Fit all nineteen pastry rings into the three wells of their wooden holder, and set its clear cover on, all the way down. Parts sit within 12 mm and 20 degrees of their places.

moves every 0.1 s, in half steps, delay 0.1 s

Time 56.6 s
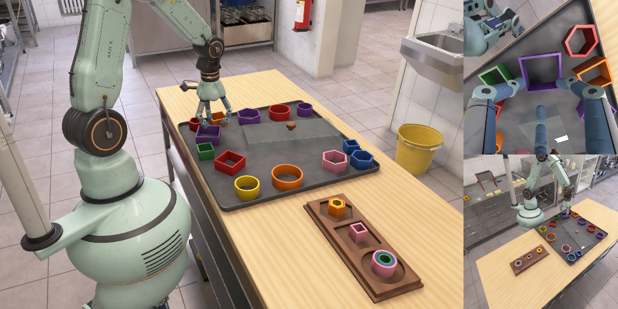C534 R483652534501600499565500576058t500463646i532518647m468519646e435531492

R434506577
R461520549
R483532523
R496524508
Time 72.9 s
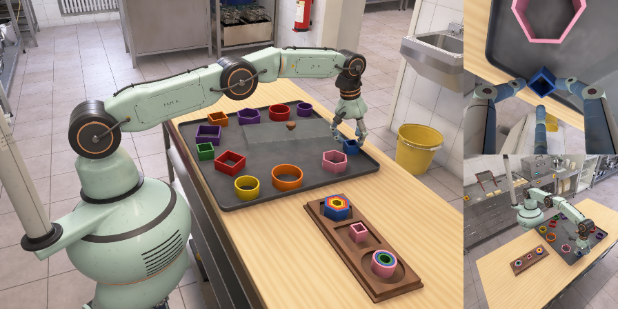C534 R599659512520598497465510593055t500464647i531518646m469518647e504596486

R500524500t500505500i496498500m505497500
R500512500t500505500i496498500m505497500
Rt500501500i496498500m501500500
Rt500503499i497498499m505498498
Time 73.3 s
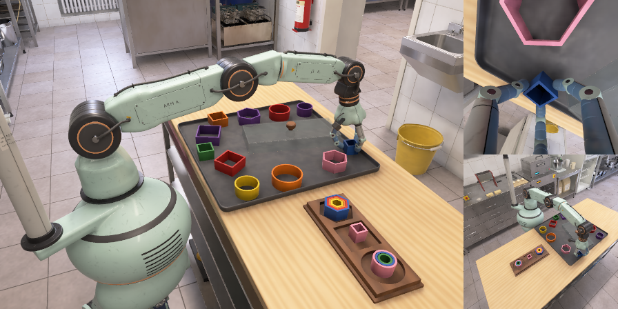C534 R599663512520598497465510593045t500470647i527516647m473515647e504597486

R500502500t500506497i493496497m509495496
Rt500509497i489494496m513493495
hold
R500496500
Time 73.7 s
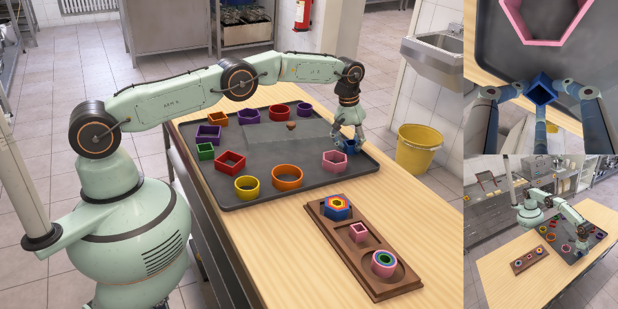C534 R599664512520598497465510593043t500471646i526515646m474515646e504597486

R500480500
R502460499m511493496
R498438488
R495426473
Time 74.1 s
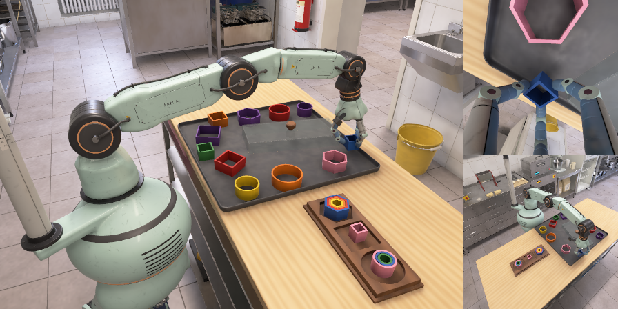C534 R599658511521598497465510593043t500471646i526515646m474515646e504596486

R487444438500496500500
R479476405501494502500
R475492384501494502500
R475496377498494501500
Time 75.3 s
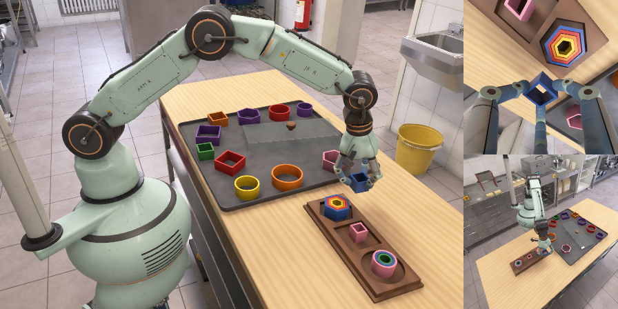C534 R583648442519598500451509587043t500471646i526515646m474515646e492557454

R478500390498494501500
R479504405
R483506428498498501500
R490508451
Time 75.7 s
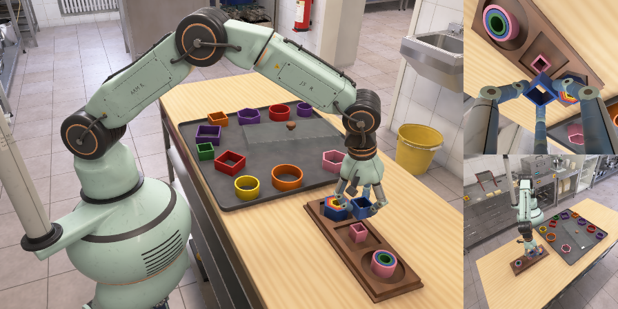C534 R578649419519598501448509585043t500471646i526515646m474515646e490555441

R495506473i489496496
hold
hold
R500500500
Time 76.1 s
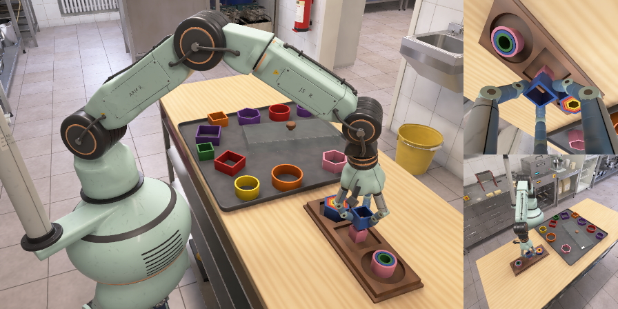C534 R577650414518598500448509585043t500471646i525515646m474515646e489556438

hold
R499508498499498498500
R496518498497496497500
R496524498
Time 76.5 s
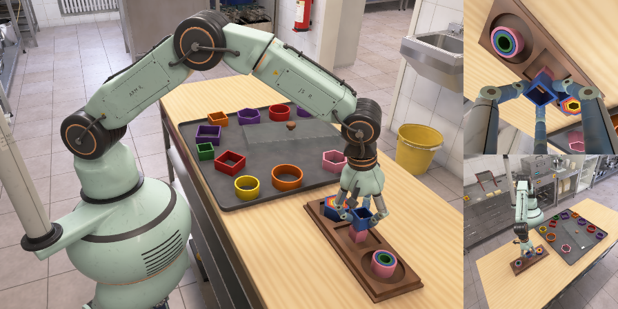C534 R577651414519598500447511584043t500471646i525515646m474515646e489556438

R499524498
R500526500500498500500
R498528501500496500500
R498528501
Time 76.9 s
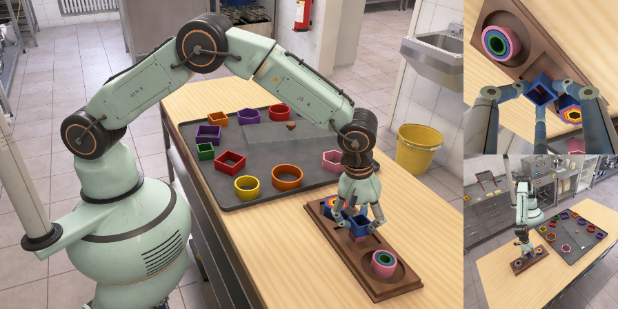C534 R577656414519598499446511583043t500471646i525515646m474515646e490557437

R500528500t500506498i491496497m510495497
R500522500t500503499i496498499m504498499
R499512498t500499500i501500500m499500500
R499504498t500497500i502501500m498501500
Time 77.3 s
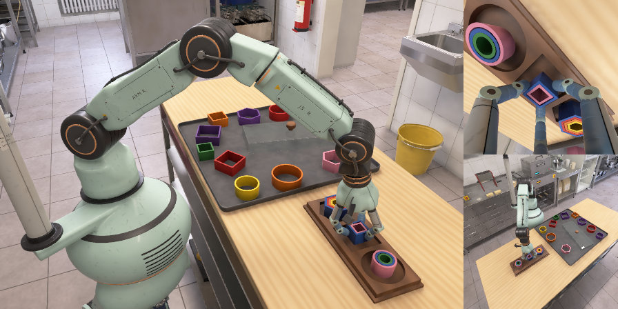C534 R577662414519598500445511583044t500470646i526515646m473515647e492559437

Rt500495500i504502500m496502500
Rt500494500i505503500m496503500
Rt500496500i504502500
hold
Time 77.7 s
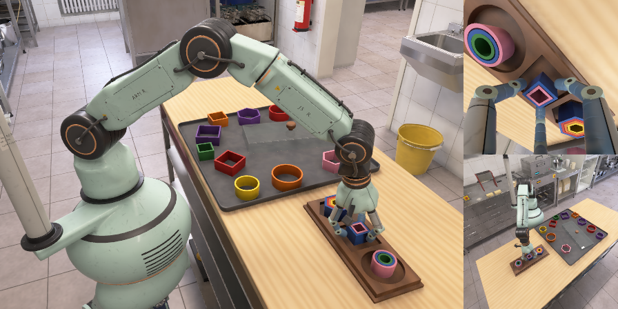C534 R577662414519598500445511583055t500464646i530518646m469517647e492560437

R500484500
R500462503t500496500i504502500m497502499
R481454518501502502500t500495501i505503501m496503500
R459458538501504502500t500495500i504502500
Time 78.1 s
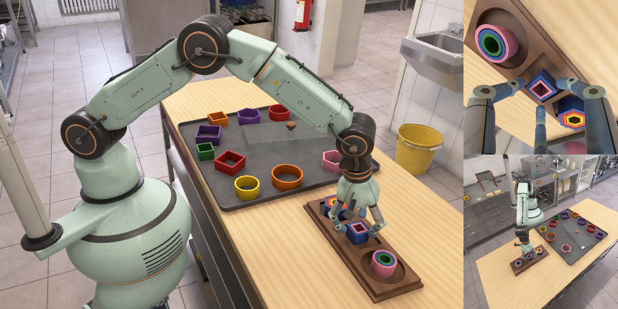C534 R576657415519598500445511583060t500462646i533519646m467519646e491558437

R434472561500508503500
R415488580501512504500t500499500
R406496587502514506500
R403498590504514507500
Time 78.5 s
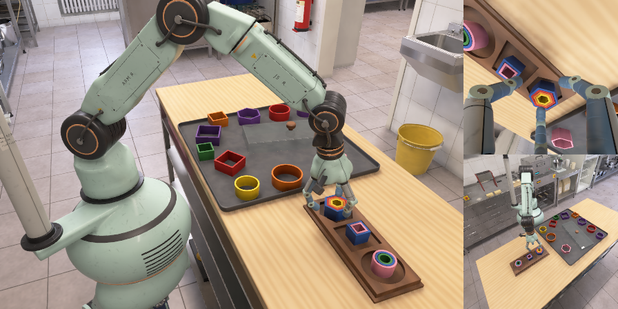C534 R561652429518598499451510587067t500458647i536521646m464521647e481546445

R403500590504516507500
R405500589504518507500
R405500589504520507500
R405500589505520509500
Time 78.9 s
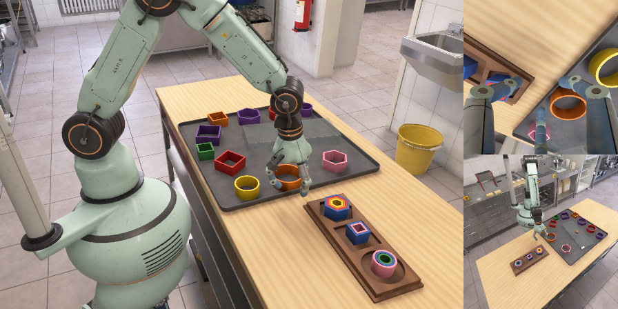C534 R542652446515599499460507592067t500458647i536521646m464521647e468535457

R406500587503520510500
R405500589503520510500
R405498589502520509500
R403498590502520509500
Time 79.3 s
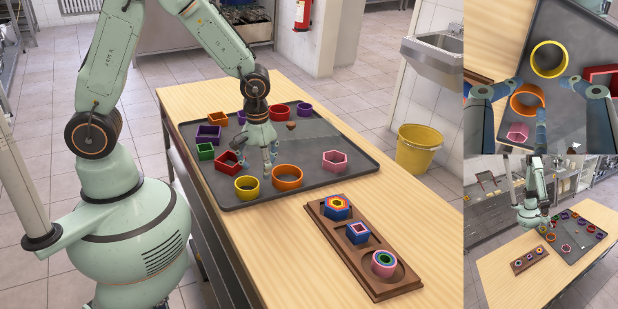C534 R519652468509600499477503597067t500458647i536521646m464521647e455529466

R406500590504518507500
R406500590504518507500
R406500590502518509500
R405500589501516507500
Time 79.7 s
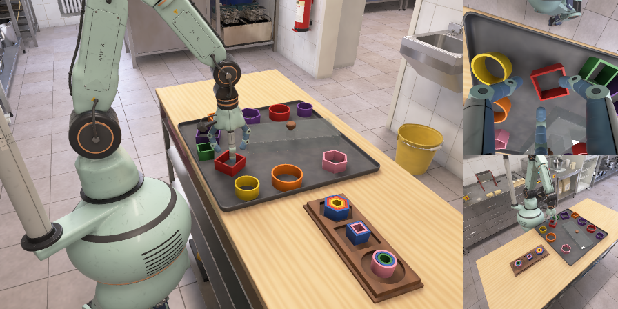C534 R498652487504600499491501600067t500458647i536521646m464521647e441526474

R412500582502512506500
R423502573502510506500
R448514550
R472526526503504503500
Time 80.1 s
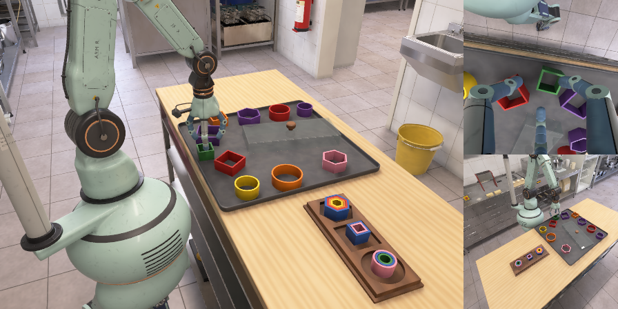C534 R480653504501600499499501600067t500458647i536521646m464521647e430525478

R491522511
hold
R501502502
hold
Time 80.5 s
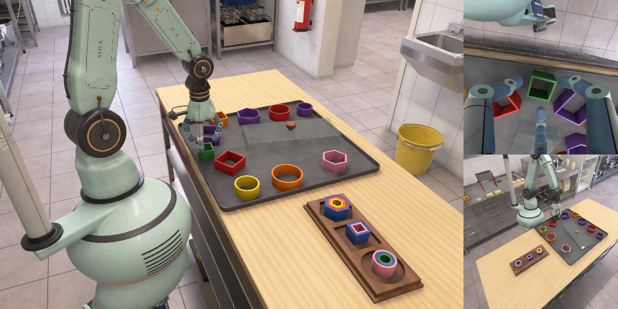C534 R478656506500600500501500600067t500458647i536521646m464521647e431526480

hold
hold
R500500506
R498504510
R499510508
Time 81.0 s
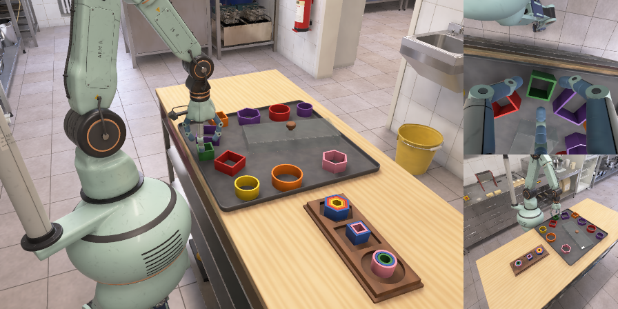C534 R478657506500600500501500600067t500458647i536521646m464521647e432526481

R500516506
R500522503
R500526500t500505500i496498500m504497500
R500524500
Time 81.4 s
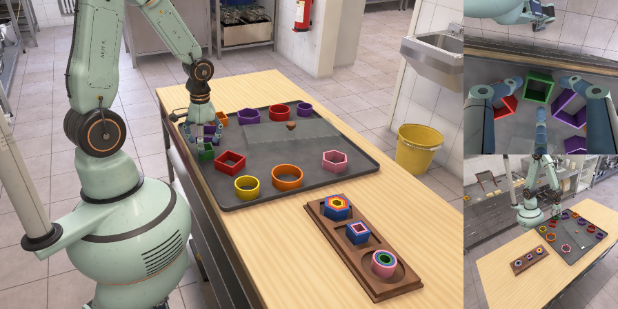C534 R478660508500600500501500600067t500458647i536521646m464521647e434527483

R499516498t500505500i496498500m504497500
R500508500500500500500t500505500i496498500m505497500
Ri496498500
Rt500502499i497498499m503498499
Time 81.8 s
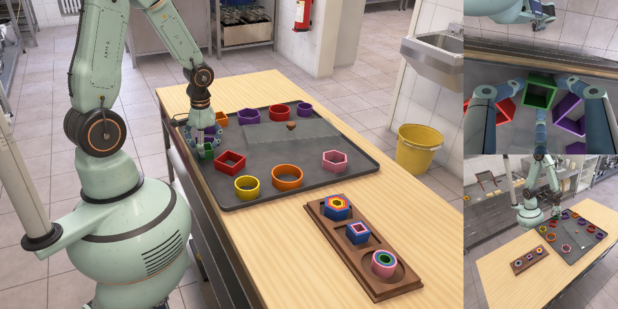C534 R478663508500600500501500600058t500463647i532519646m468518647e437528486

Rt500506498i493496498m507496497
Rt500509497i489494497m512494496
Ri489494497
R500496500
R500478500
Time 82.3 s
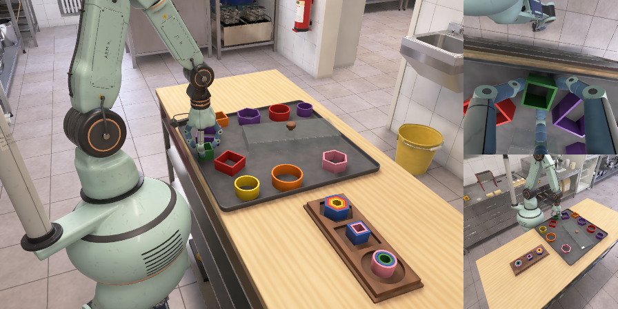C534 R478664508500600500501500600055t500465646i532518646m469517646e437529486

R502456499
R509430492
R520418480
R551442452
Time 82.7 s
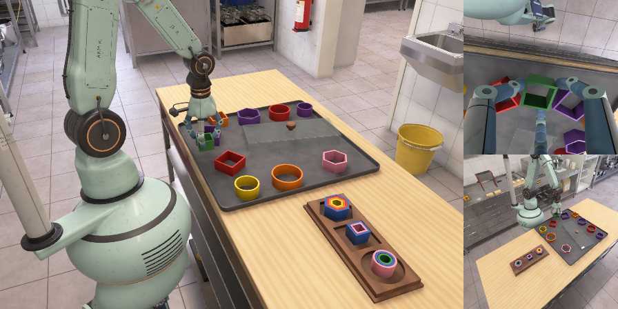C534 R479652506500600500501500600055t500465646i532518646m470518646e431525480

R583474424498498501500
R600494410
R598502406498498501500
R597502404499498498500
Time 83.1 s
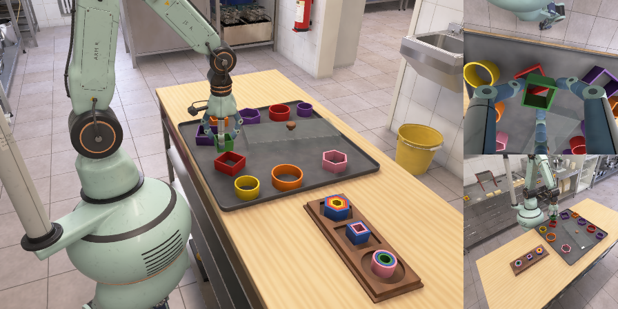C534 R497646490499600501500499600055t500465646i532518646m470518646e434524474

R598502406497498497500
R598502406497496497500
R598502406
R598502406497498500500
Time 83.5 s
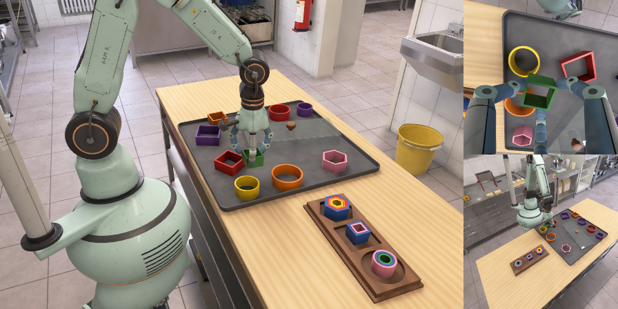C534 R517646470500600500497500600055t500465646i532518646m470518646e450528468

R598504406497496500500
R598504409
R598504406497498497500
R598504406
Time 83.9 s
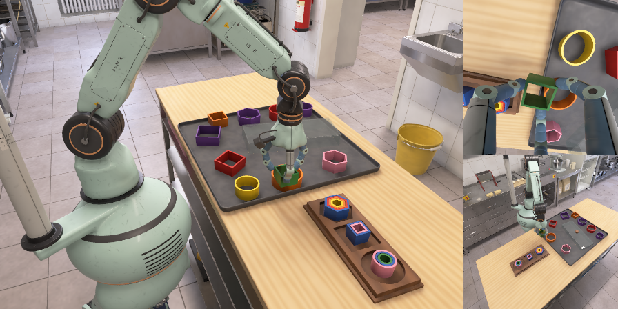C534 R539646450499600500496500600055t500465646i532518646m470518646e466534459

R598504406499498498500
R600504407499496498500
R598504409
R589508416
